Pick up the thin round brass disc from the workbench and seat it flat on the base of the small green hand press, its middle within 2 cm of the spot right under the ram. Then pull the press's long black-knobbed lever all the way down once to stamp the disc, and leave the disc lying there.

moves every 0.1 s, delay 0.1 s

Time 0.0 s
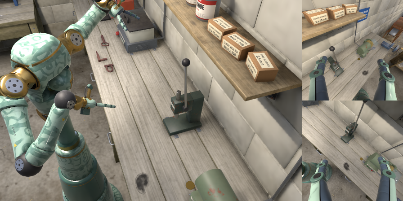C545 R451684430557565549581464453083t500451596i500549597e393699378 L477639502576552461455499411083t500550596i500451597e437654568

R498499500 L498499500
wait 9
R498501499 L498501500
R498506499e498504498 L498506500e499505500
R498512500e499508497 L498512500e497510501
R498517500e499514497 L498517500e498516501
R499521500e498517497 L498521500e501522500
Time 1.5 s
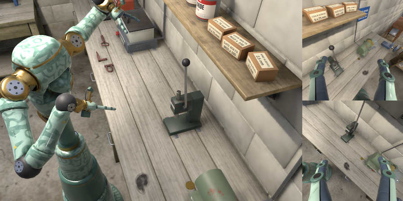C545 R451688430557565549581464453083t500451596i500549597e392701377 L477643502576552461455499411083t500550596i500451597e436657568

R499526500e496520498 L498526500e505528499
R498523500e497520498 L498523500e503525499
R498521500e498520499 L498521500e501522500
R498519500e499518499 L498519500e500519500
R498517500e500517498 L498517500e498516500
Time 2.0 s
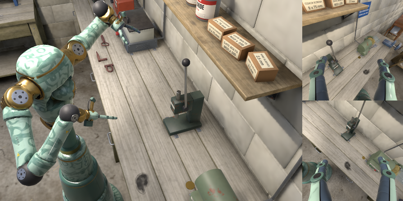C545 R451701430557565549581464453083t500450596i500549597e390711376 L477656502576552461455499411083t500550596i500451597e438671568

R498518500e501518498 L498518500e498517501
R499521499e499520499 L498521500e500522500
R499520499e499519499 L498520500e500520500
R498519500e500518499 L498518500e499518500
R498520500e500519499 L498520500e500520500
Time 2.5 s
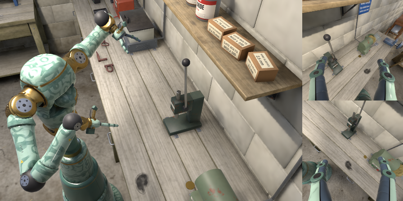C545 R451712430557565549581464453083t500450596i500549597e390721375 L477667502576552461455499411083t500550596i500451597e438682568

R498519500e500519499 L498520500e499519500
R498518500e500518499 L498518500e499518500
R498518500e500517498 L498518500e500519500
R499519500e500518498 L498519500e499519500
R499516500e502517498 L498517500e495515501
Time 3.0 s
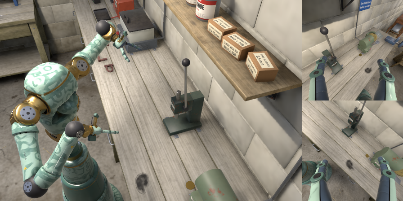C545 R451723430557565549581464453083t500450596i500549597e390731375 L477678501576552461455499411083t500550596i500451597e438693568

R498511500e503514498 L498512500e491508502
R498506500e502507499 L498506500e493503502
hold
L498499500
hold
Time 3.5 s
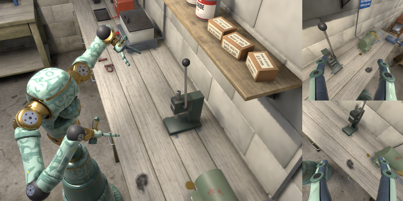C545 R451727430557565549581464453083t500450596i500549597e391737374 L477683502576552461455499411083t500550596i500451597e435697569

hold
hold
L498501500
R498503500e499503499 L498504500e501505500
R498508500e499507499 L499508500e499508500
R499512500e500512499 L499512500e499512500
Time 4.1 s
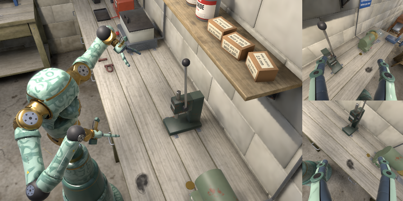C545 R451728430557565550581464453083t500450596i500549597e390737374 L477684502576552461455499411083t500550596i500451597e435698569

R499515500e501516499 L498515500e500516500
R498519499e500519499 L498519500e501520499
R498522499e499521499 L498522500e503524499
R499525500e498523499 L498525500e509530498
R499524500e499522500 L499524501e508528498
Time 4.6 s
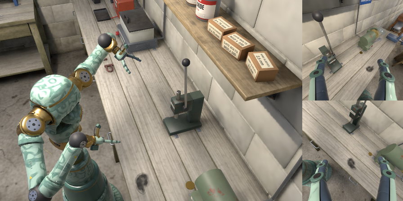C545 R451739430557565549581464453083t500450596i500549597e390746373 L477695501576552461454499411083t500550596i500451597e436708569

R499520500e500520499 L499520500e503523499
R498520500e500520499 L498520500e503522499
R498519500e501520499 L498520500e501520499
R498519500e501520499 L498519500e501520500
R499520500e501521499 L498520500e503522499
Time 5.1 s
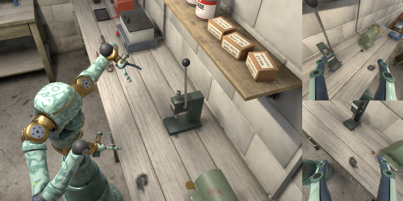C545 R451751430557565550581464453083t500450596i500549597e390758373 L477707501576552461455499411083t500550596i500451597e439722568

R499521500e501521500 L498521500e505524498
R499520500e501520499 L499520500e504522498
R498519500e501520499 L499519501e500519500
R498518500e502520499 L498518501e500519500
R499520500e501520499 L498519500e504522498
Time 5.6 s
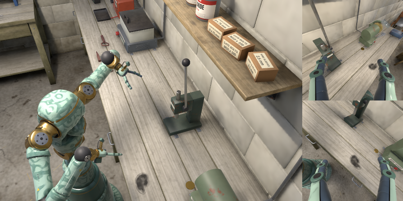C545 R451763430557565549581464453083t500450596i500549597e390769372 L477718502576552461455499411083t500550596i500451597e440734567

R499520500e501520499 L499521500e505522498
R499519500e501520499 L499519500e502521499
R498518500e502519499 L498518500e502520499
R498520500e501520499 L498520500e505523498
R499520499e502521499 L499520500e503522498
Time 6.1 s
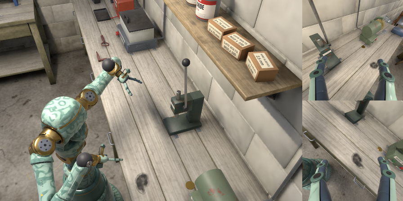C545 R451774430557565549581464453083t500450596i500549597e391780372 L477729501576552461455499411083t500550596i500451597e442746566

R499520499e502521499 L499520500e502521499
R499520500e502521499 L498520501e503522499
R499521500e502522499 L498521501e506525497
R498520500e502522499 L499521500e504523498
R498520500e502521499 L499521500e503522498
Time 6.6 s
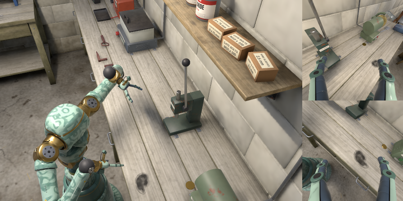C545 R451785430557565549581464453083t500450596i500549597e391792371 L477741501576552461455499411083t500550596i500451597e445759565

R499521500e502521499 L498520500e503522498
R499521500e502521499 L498521500e506524497
R499520500e502521499 L498520500e505523498
R499519500e502520499 L498520500e504522498
R498518500e502519498 L498518501e503520498
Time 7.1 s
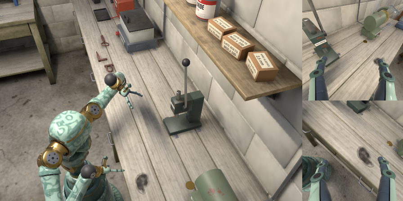C545 R451797430557565549581464453083t500450596i500549597e392803370 L477752501576552461455499411083t500550596i500451597e447772564

R498516500e504518498 L499516501e498516501
R499513500e506517498 L498513500e491510504
R499509501e504512499 L498509500e494507503
R498505501e501506499 L498505501e500506500
hold
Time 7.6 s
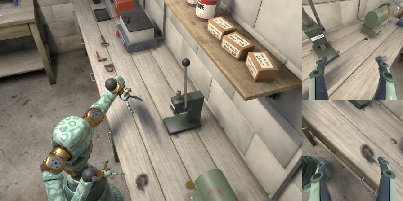C545 R451804430557565549581464453083t500450596i500549597e394812369 L477760502576552461455499411083t500550596i500451597e445779565

hold
L499500499t500499500i500501500
L498501496498503502500t500491499i500511497
L497502492496506504500t500488496i500512496
L498502487494509507500t500489494i500512493
